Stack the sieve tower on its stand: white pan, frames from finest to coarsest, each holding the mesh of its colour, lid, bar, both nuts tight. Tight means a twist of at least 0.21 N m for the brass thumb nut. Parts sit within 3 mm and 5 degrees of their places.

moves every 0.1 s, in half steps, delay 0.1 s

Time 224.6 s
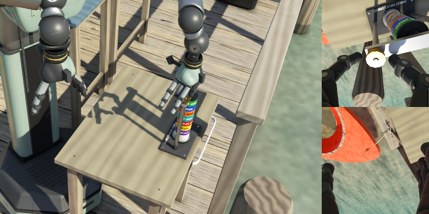C544 R453727483500600500573500569126t500425645i523574647m500574647r477574647e379646492 L549764534500600500567500574040t500530644i523397629m500472646r477399631e541671606

L500498502498392500500e497502493
L499500504498392501500
L497498503500394502500e499502496
L499500504500394500500
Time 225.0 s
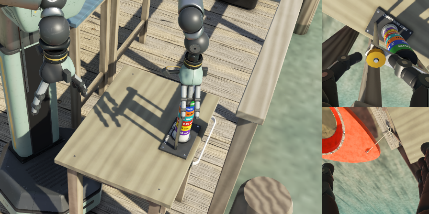C544 R453727483500600500573500569126t500425645i523574647m500574647r477574647e379646492 L549764534500600500493500600040t500530644i523397629m500472646r477399631e541672606

L500496500500402498500e501514494
L500500502500438500500
hold
L497498503
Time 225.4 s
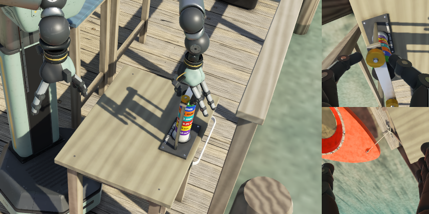C544 R453727483500600500573500569126t500425645i523574647m500574647r477574647e379646492 L550764534500600500426500568040t500530644i523397629m500472646r477399631e541674606

hold
Lt500499500m500501500r500498498
L500498502500502500500t500496500m500504500
L498498501500506500500t500492500m500508500
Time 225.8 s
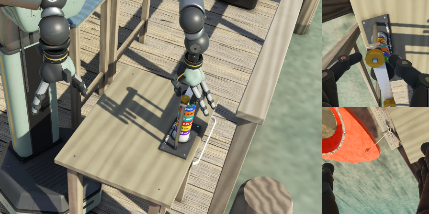C544 R453727483500600500573500569126t500425645i523574647m500574647r477574647e379646492 L549764534500600500424500565040t500530644i523397629m500472646r477399631e541674606

Lt500490500m500510500
Lt500498500i500501501m500504499r500498498
Lt500495498i500505504m500509497r500501500
L499500504500508500500t500492497i500506505m500514495r500504503
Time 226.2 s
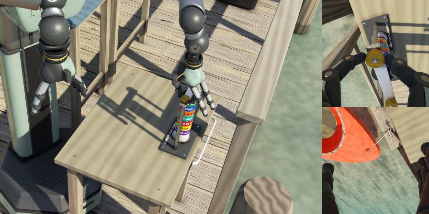C544 R453727483500600500573500569126t500425645i523574647m500574647r477574647e379646492 L549764534500600500426500567026t500522645i523398629m500479646r477400632e541673606

L499500504500544500500i500506505m500514495r500505504
L497498503500584500500t500491498i500506505m500515495r500504503e489480493
L497498503500604500500i500506505r500503502
L500498502500606500500i500507505r500502501
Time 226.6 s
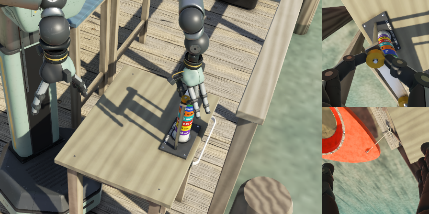C544 R453727483500600500573500569126t500425645i523574647m500574647r477574647e379646492 L549764534500600500451500587023t500521644i523404635m500481645r477408638e540671606

L500498502500604500500i500507504r500501500e486478490
L500498502500606500500t500491497i500504503
L500498502500604500500i500505503r500497498e495494495
L500498502500606500500e501506496
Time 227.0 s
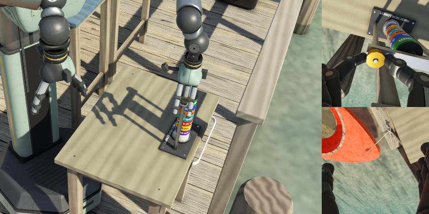C544 R453727483500600500573500569126t500425645i523574647m500574647r477574647e379646492 L549764534500600500520500598023t500522644i523412640m500481646r477415642e538666605

L500498502500606500500i500501501
L500498500500606500500i500501500e499506494
L498498500500606500500
L498498500500604500500i500500499e499504496
